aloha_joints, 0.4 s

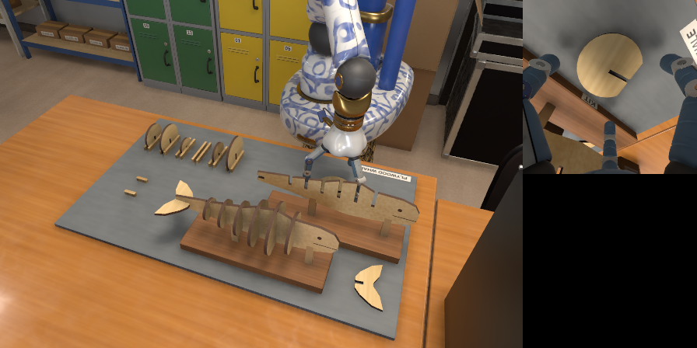R joints 0 24 38 120 -22 42 -68, 390 203 66, 1 0 -100, -48 87 0, 125, tips 0 -71 146, 61 35 146, -61 35 146. Torso joints 407. Base. Camera 1045 424 686, -62 -41 -67, -55 84 -1
[0.007, 0.420, 0.657, 2.096, -0.384, 0.735, -1.181, 0.88, 0.000, -0.071, 0.146, 0.061, 0.035, 0.146, -0.061, 0.035, 0.146, 0.407, 0.000, 0.000, 0.000]

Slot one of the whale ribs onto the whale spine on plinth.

[-0.033, 0.481, 0.605, 2.131, -0.455, 0.649, -1.137, 0.80, 0.000, -0.065, 0.148, 0.054, 0.031, 0.148, -0.054, 0.031, 0.148, 0.407, 0.000, 0.000, 0.000]
